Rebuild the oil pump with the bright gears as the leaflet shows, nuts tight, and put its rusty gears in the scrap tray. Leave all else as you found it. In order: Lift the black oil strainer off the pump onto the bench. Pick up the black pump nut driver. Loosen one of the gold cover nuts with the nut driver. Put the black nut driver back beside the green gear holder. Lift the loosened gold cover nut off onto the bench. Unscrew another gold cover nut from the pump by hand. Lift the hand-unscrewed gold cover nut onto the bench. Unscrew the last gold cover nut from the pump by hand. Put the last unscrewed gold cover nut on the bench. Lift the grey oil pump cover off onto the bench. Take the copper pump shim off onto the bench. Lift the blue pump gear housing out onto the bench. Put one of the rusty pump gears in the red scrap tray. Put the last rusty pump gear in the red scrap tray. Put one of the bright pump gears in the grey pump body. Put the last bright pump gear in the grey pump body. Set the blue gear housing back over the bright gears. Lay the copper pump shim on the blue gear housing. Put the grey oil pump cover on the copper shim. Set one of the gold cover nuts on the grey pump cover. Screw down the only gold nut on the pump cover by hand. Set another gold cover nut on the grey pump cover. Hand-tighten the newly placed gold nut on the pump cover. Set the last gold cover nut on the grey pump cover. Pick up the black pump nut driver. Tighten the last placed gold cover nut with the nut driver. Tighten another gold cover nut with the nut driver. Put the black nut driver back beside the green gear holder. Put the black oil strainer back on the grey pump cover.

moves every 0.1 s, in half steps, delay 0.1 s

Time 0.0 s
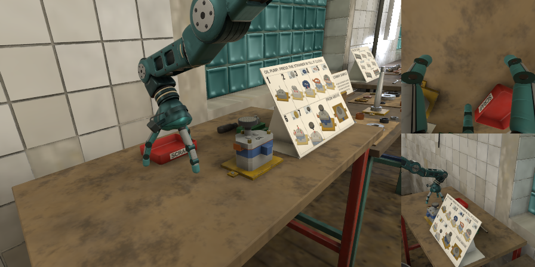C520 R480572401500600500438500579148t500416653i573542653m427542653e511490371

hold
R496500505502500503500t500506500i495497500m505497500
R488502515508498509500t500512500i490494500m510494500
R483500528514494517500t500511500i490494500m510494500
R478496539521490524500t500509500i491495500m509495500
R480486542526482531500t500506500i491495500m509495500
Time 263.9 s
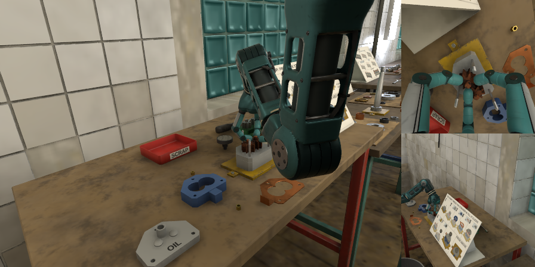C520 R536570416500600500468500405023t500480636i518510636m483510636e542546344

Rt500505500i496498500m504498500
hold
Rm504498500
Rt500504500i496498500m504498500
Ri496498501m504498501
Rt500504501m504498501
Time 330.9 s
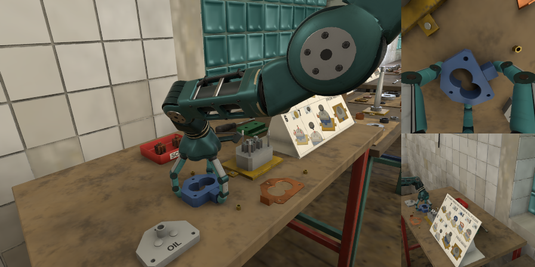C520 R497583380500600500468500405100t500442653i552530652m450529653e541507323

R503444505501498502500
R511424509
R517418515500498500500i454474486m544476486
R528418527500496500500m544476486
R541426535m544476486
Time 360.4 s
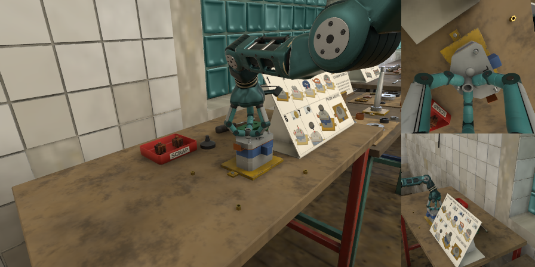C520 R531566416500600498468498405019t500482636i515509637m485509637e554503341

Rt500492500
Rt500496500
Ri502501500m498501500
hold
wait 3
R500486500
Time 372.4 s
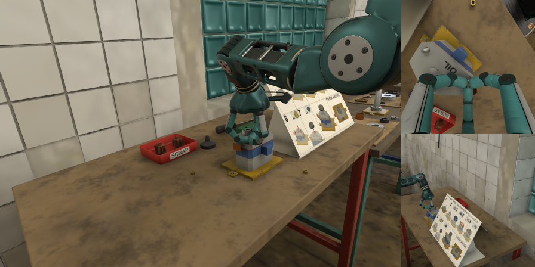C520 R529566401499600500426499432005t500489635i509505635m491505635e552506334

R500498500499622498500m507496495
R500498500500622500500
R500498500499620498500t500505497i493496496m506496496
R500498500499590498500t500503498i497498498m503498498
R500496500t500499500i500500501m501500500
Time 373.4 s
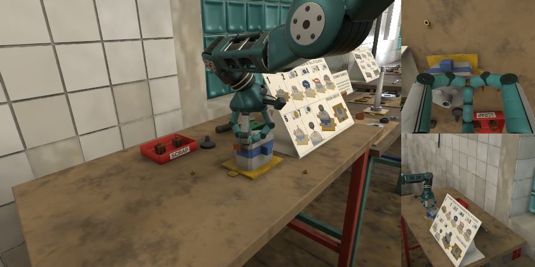C520 R529565401500600499407499464011t500485635i512507635m489507634e548501340

R502500499501378502500t500499500
R502500499501378502500t500499501i501501501m499501501
R502500499503378501500t500499501i502501501m498501501
R502500499503380501500t500499501
R502502499501382502500t500500501i500500501m499501502
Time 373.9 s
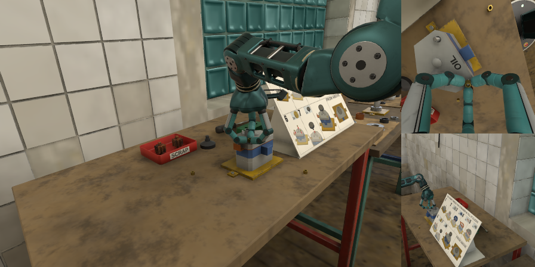C520 R529565401500600500487500401015t500484636i514508636m486508635e559512326

R501502502501412502500t500505501i496498501m503498501
R499500503501456502500
R500500500500516500500m504498500
R499502498498570501500t500502498i497498498m503498498
R499504498498606501500t500503496i495497495m505497496
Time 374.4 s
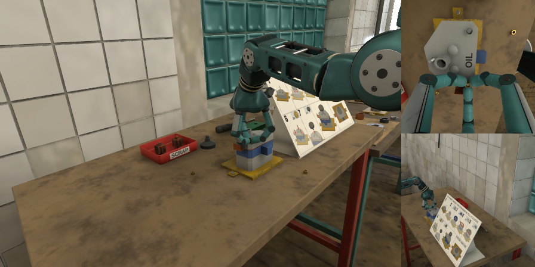C520 R529565401500600500506500400008t500488637i511506637m489506636e561512325

R499502498500618500500t500505496i493496494m507496495
R500500500501622497500t500506496
R498500501499624498500t500506496i492495494m507496494
R498498501499624498500t500506496
R500498500499622498500m507496495
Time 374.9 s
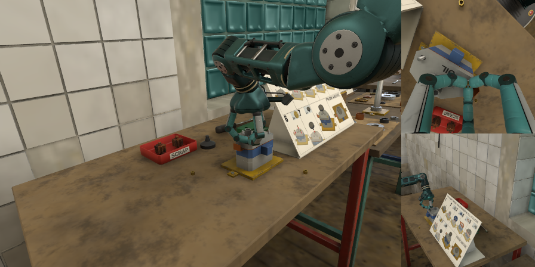C520 R529566401499600500416499446005t500489635i509505635m491505635e550504336

R500498500499622498500
R498498501499622498500
R500498500499598498500t500503498i496497497m504498497
R500496500497554499500t500501500i499500500m501500500
R500496500498492501500t500499500i501500500m499500500
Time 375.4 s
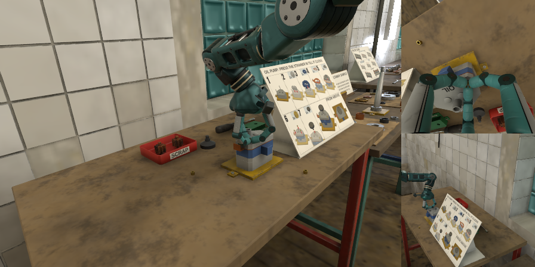C520 R529566401501600501404500529006t500489636i510506636m490506635e544489351

R500498500498432501500t500498500i501501500m499501500
R499500498498392501500t500498499i501501499m498501499
R499500498500380500500t500498499i502501499m497502499
R501500497500378500500t500498499m498501500
R501500497500378500500
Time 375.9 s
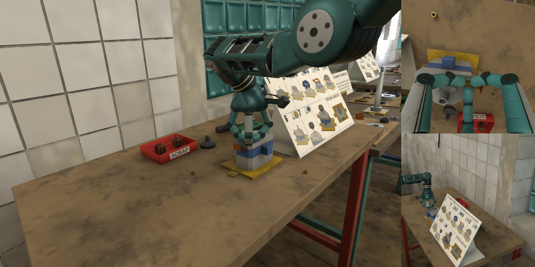C520 R529565401500600500414499449012t500485635i513507635m488507634e549503337

R502500499500378500500t500499500
R502502499501378502500t500499501i501501501m499501501
R502502499501378502500
R502500499501380502500
R501500502501404502500t500504501i496498501m503498501
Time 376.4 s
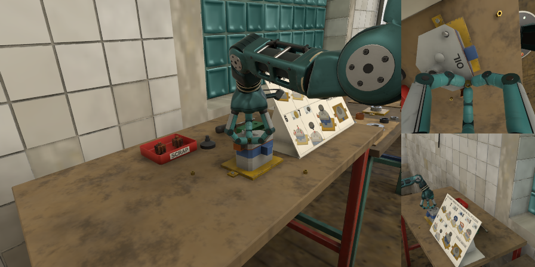C520 R529565401500600499504499400015t500484636i514508636m487508635e560512326

R501500502501446502500
R500502500500482500500t500505500
Rt500502499i498499498m502499499
Rt500503497i495497495m505497496
Rt500504497i493496494m507496495
R500500500t500504497
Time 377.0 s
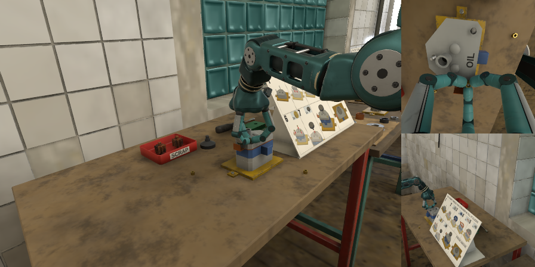C520 R529565401500600500527500404006t500489636i510506636m490506635e562513325

R500498500500520500500
R500498500500562500500m505497497
R500500500500600500500i494497497
R500500500500618500500i494496496m505497496
R499498498500622500500t500504497m506496495
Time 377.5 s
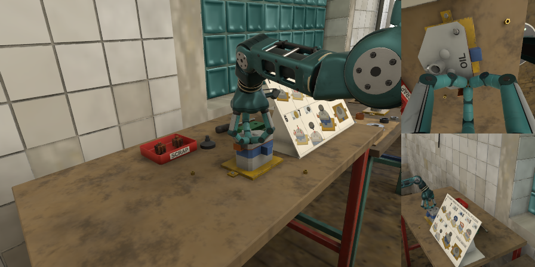C520 R529566401500600499480499402006t500489635i510506636m490506635e557511328

R500500500502622499500t500505497i493496495m507496495
R500500500501622497500m507496494
R500498500499622498500m507496495
R498498501500622500500
R498498501500622500500
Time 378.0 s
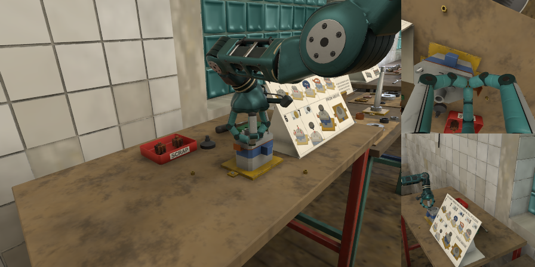C520 R529566401500600500404500471005t500489635i509505636m490506635e547499342

R500498500499604498500t500503498i496497497m504498497
R500498500497562499500t500501500i499499500m501500500
R500498500498506501500t500499500i501500500m499500500
R500498500499442503500t500498500i501501500m499501500
R499500498501398502500t500498499i501501499m498501499
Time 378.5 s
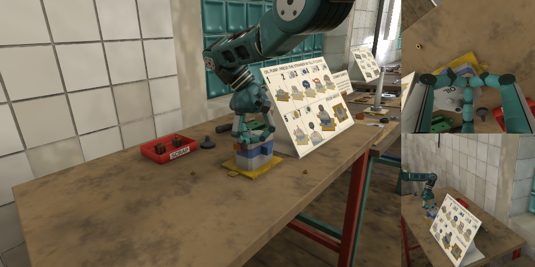C520 R529565402500600500403500522008t500488636i511506636m490506636e545493349

R499500498500380500500t500498499i502501499m497502500
R500500500502378499500t500498499i502501499
R500500500502378499500t500498500
R501502497500378500500t500499500
R502502499500378500500t500499501i501501501
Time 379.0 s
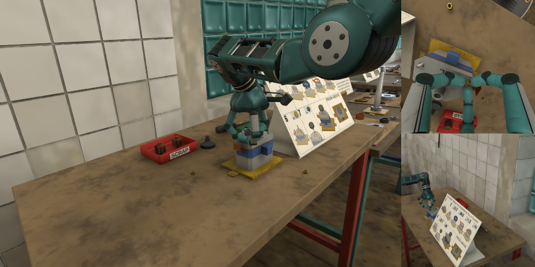C520 R529565401500600499432500427014t500484635i513508635m487508636e553508332

R502500499501380502500m499500501
R502500499501380502500
R501500502501396502500t500504501i497498501m503499501
R501500502501436502500t500505500i496498500m504498500
R500502500501488502500t500505500i496498500
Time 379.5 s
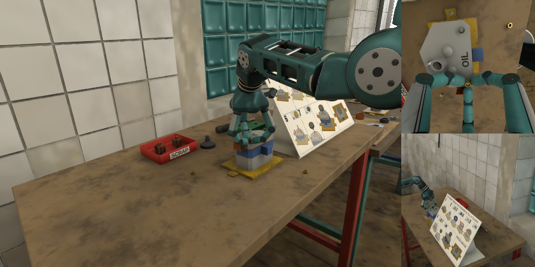C520 R529565401501600500523500403012t500486637i513507637m487507637e562513325

R500502500500550500500t500501499i497498498m503498498
R499502498498594501500t500503497i495497496m505497496
R499500498500616500500t500505496i493496494m507496494
R500500500500620500500t500506496i492496494m507496494
R500498500499622498500t500506496i492495494m508495494
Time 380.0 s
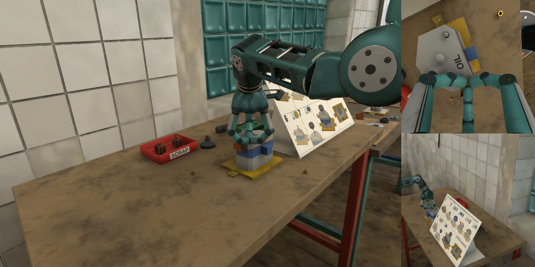C520 R529566401499600500463499407006t500488635i510506635m491505635e556510329

R500498500499622498500t500506496
R500498500501624497500
R500498500501624497500
R500498500499622498500
R500498500499610498500t500504497i494497496m506497496
